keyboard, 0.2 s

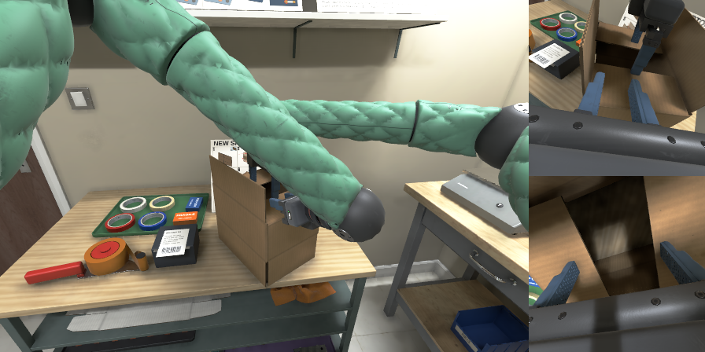R -3 346 637, 0 100 0, 54 1 -84, 110. L 41 301 487, -50 36 79, 84 -1 54, 34. Base. Camera 572, 0 44 90, 100 0 0

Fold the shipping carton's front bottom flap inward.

R> d1 r1 s1 L> a24 r8 s23 i7 j5
